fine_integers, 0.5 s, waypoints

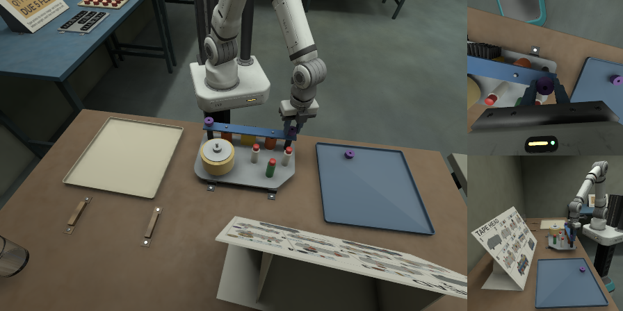R 483 159 131, 0 0 -100, 8 100 0, 32. Base. Camera 980 -186 721, -59 16 -79, 24 97 2
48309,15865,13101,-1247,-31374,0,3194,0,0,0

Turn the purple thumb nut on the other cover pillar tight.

48340,15823,13062,-17720,-25925,-20,2647,-21,0,0
